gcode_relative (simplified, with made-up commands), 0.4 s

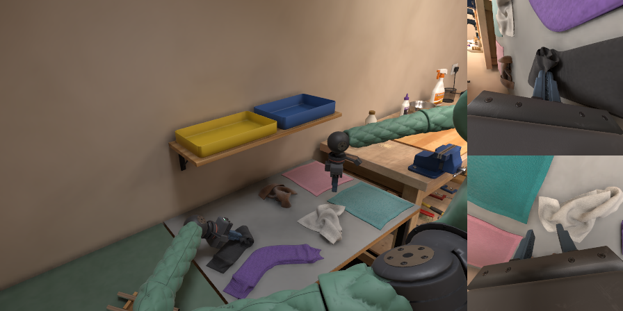R 659 -300 133, 0 0 -100, -64 77 0, 44. L 758 154 35, -9 -80 -59, 6 59 -81, 3. Camera -49 678 856, 75 -50 -43, -57 -82 -6

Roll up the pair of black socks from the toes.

T1 G91 G1 X0.0 Y-0.1 Z0.0
T2 G91 G1 X0.2 Y-1.0 Z1.1 A0.0 B0.0 C0.0 S18.0
